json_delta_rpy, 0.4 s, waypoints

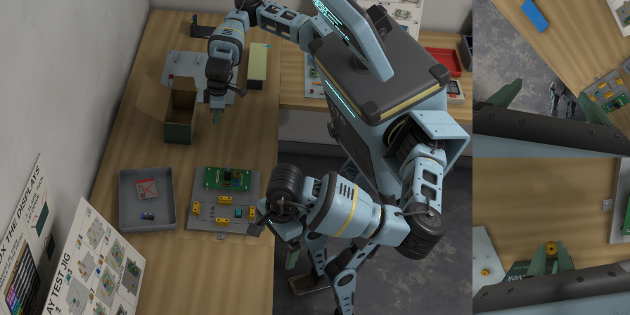R 392 -325 90, 0 -1 -100, 36 93 -1, 22. L 512 361 306, 0 0 -100, 17 -98 0, 110. Base. Camera 958 1077 1430, -30 -64 -71, -93 38 5

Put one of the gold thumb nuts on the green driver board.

{"right": {"position": {"x": 67.5, "y": 125.1, "z": -2.7}, "rotation": {"roll": -0.1, "pitch": 0.0, "yaw": 19.5}, "grip": 0.00}, "left": {"position": {"x": -0.1, "y": 0.1, "z": 0.2}}}
